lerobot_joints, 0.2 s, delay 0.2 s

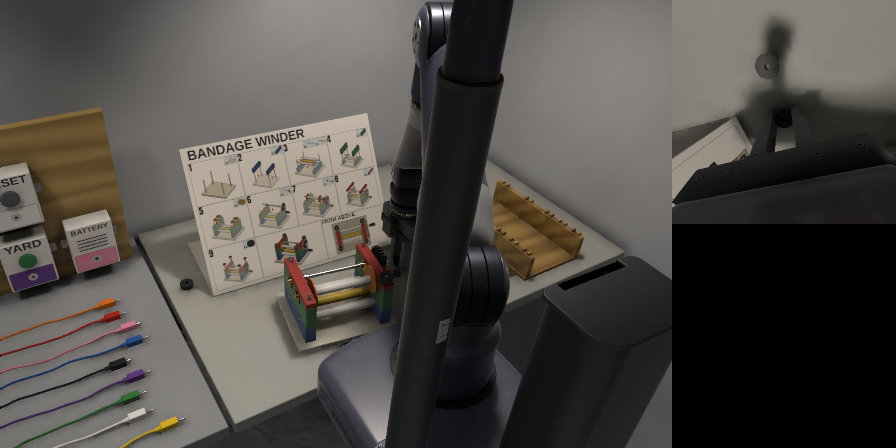R joints 24 50 101 0 28 66, 420 -162 20, 0 0 -100, -100 1 0, 24. Torso joints 582. Base. Camera -409 462 851, 71 -39 -59, -46 -89 4
{"j1.pos": 24.4, "j2.pos": 50.1, "j3.pos": 101.4, "j4.pos": 0.4, "j5.pos": 28.4, "j6.pos": 65.8, "grip.pos": 22, "t1.pos": 581.6, "forward.pos": 0.0, "left.pos": 0.0, "turn_left.pos": 0.0}

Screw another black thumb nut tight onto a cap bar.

{"j1.pos": 23.6, "j2.pos": 42.4, "j3.pos": 102.9, "j4.pos": 0.3, "j5.pos": 34.7, "j6.pos": 51.7, "grip.pos": 0, "t1.pos": 581.5, "forward.pos": -0.1, "left.pos": -0.1, "turn_left.pos": 0.0}
